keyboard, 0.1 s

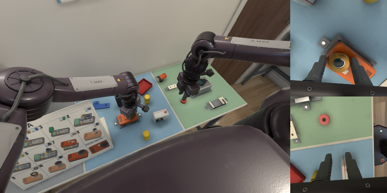R 190 552 361, 0 100 0, 31 0 -95, 25. L -73 665 311, 0 100 0, -57 0 -82, 48. Base. Camera 718, 0 84 54, 100 0 0

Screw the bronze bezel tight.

L> r1 z4
